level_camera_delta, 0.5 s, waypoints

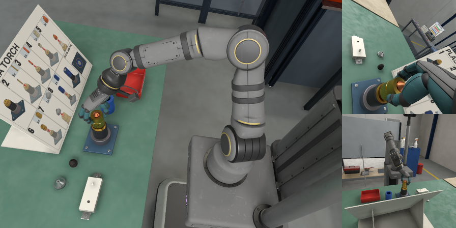R -149 673 428, 0 100 0, -87 1 -49, 32, tips 12 16 105, 18 61 105, 3 62 105. Base. Camera 815, 10 82 56, 99 -12 0

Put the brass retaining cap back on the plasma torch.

R500501500500599501485t503518496i499489497m501495498 B500500500
